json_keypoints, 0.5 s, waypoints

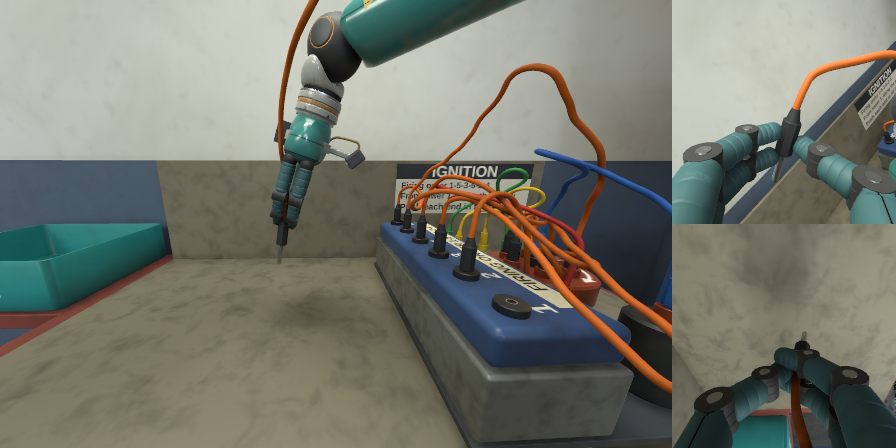R 545 44 1001, 6 32 -94, -100 9 -3, 0, tips 0 -1 144, 12 0 145, -12 1 146. L 551 151 1325, 84 -54 -12, -50 -66 -57, 9, tips 0 16 146, 12 -10 146, -12 -11 146. Base. Head -4 13. Camera 201 -7 1072, 97 -7 -23, -7 -100 0
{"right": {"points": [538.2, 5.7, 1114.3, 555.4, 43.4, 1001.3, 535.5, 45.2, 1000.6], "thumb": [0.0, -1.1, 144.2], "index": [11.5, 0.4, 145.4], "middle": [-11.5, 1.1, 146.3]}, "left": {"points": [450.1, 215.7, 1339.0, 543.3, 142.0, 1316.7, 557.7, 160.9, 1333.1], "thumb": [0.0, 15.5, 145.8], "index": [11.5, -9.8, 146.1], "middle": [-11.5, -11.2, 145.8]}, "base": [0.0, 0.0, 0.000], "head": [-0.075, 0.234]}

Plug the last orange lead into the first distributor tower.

{"right": {"points": [533.9, 18.4, 1040.1, 552.3, 63.6, 930.0, 532.4, 65.8, 929.5], "thumb": [0.0, 20.8, 130.2], "index": [11.5, -16.4, 135.6], "middle": [-11.5, -17.6, 135.4]}, "left": {"points": [417.9, 203.5, 1329.9, 529.4, 158.6, 1323.0, 534.7, 174.3, 1334.3], "thumb": [0.0, 6.8, 142.4], "index": [11.5, -2.9, 143.2], "middle": [-11.5, -3.3, 142.9]}}
